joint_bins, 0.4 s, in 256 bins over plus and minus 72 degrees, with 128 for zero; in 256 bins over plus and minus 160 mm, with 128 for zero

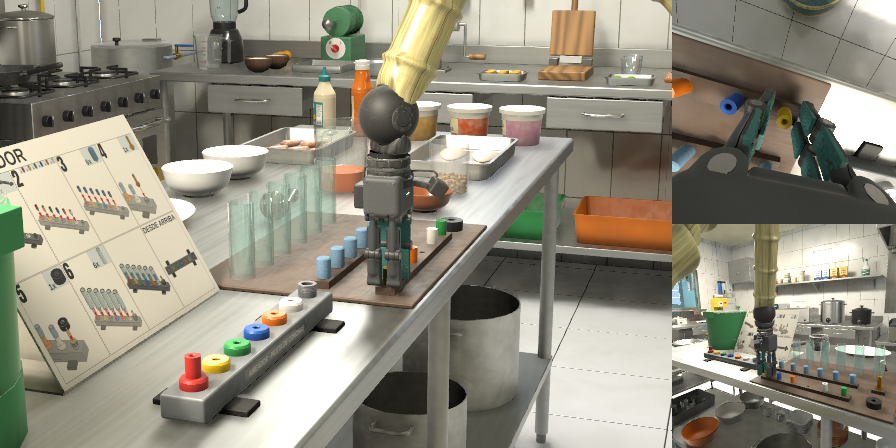R joints 145 14 4 122 -32 -28 48, 618 -260 922, -1 0 -100, 40 92 0, 33. Torso joints 623. Base. Camera 803 1325 1388, -6 -97 -24, -100 7 -1

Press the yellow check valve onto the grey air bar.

128 128 128 128 128 128 128 1 128 128 128 128
